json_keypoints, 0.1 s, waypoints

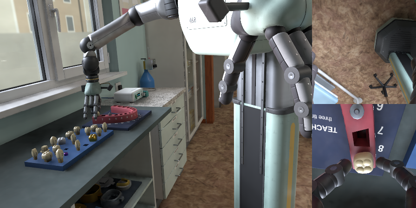R 353 -589 74, 1 0 -100, 53 85 0, 32, tips 0 -26 145, 23 81 144, 0 24 146, -23 86 142. L 353 433 312, 0 0 -100, 0 -100 0, 126, tips 0 76 145, 23 -74 147, 0 -74 147, -23 -74 147. Base. Camera 613 668 403, -41 -88 -24, -90 43 -7
{"right": {"points": [352.4, -588.4, 193.9, 339.5, -610.9, 73.9, 367.4, -566.8, 74.0], "thumb": [0.0, -26.0, 144.6], "index": [23.0, 81.5, 143.7], "middle": [0.0, 24.0, 146.5], "ring": [-23.0, 85.6, 142.0]}, "left": {"points": [353.6, 432.8, 432.5, 353.4, 359.7, 312.5, 353.3, 505.8, 312.4], "thumb": [0.0, 75.7, 144.9], "index": [23.0, -74.1, 146.5], "middle": [0.0, -74.1, 146.5], "ring": [-23.0, -74.1, 146.5]}, "base": [0.0, 0.0, 0.000]}

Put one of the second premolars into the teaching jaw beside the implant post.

{"right": {"points": [369.3, -566.1, 224.4, 357.2, -591.6, 104.6, 382.5, -542.7, 104.3], "thumb": [0.0, -28.1, 144.5], "index": [23.0, 100.9, 130.6], "middle": [0.0, 25.8, 146.4], "ring": [-23.0, 96.6, 134.0]}, "left": {"points": [353.8, 433.7, 432.0, 353.7, 360.6, 312.1, 353.6, 506.7, 312.0]}, "base": [0.1, 0.5, 0.001]}
